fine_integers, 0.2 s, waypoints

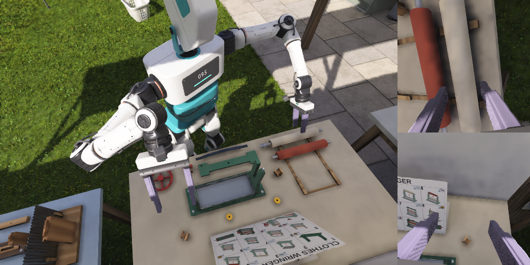R 481 -402 453, 53 -31 -79, -50 -86 0, 89. L 516 353 88, 38 -19 -91, -80 42 -42, 58. Base. Camera 656 -399 1017, -46 30 -84, 66 75 -9
48131,-40191,45302,27241,-7340,9403,8900,51623,35294,8790,-14871,24448,-5419,5787,0,0,0

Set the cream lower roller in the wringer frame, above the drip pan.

48158,-40223,45276,27245,-7342,9400,8900,51572,32939,6551,-14857,24449,-5410,5788,-4,-1,-1
